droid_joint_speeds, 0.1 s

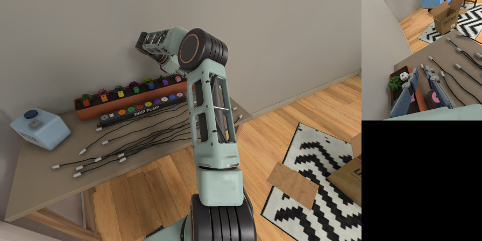R joints 25 52 38 65 -76 87 -55, 641 -267 912, -3 -73 -69, -97 20 -16, 24. Torso joints 210. Base. Camera -7 100 1348, 63 -30 -71, -43 -90 0

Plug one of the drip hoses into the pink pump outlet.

[0.02, 0.16, -0.26, 0.27, -0.49, -0.29, -0.16, 0.77, -0.002, 0.000, 0.000, 0.00]
